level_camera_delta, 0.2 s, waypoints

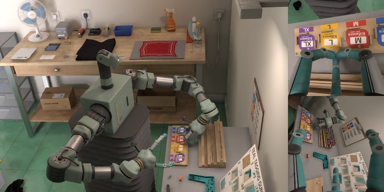R -6 1106 1211, 64 20 74, 74 -40 -54, 142, tips 0 -82 147, 71 41 147, -71 41 147. L 146 1332 1524, -53 84 -5, -26 -11 96, 4, tips 0 9 133, 8 -5 133, -10 -5 146. Base. Camera 1383, -4 55 83, 100 8 0

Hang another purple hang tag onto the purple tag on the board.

R499500500500500500500 L524480450498495461499t500501499i500500499m500501499 B500500500
